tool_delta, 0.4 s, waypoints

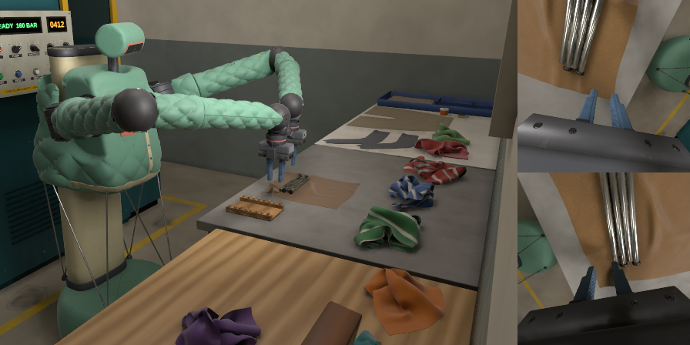R 66 549 1572, 0 100 0, 90 0 -44, 29. L 120 542 1733, 0 100 0, -93 0 37, 24. Base. Camera 1393, 1 32 95, 100 -2 0

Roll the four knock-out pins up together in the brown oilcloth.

R493494500500500499495 L514500508501500506500 B500500500
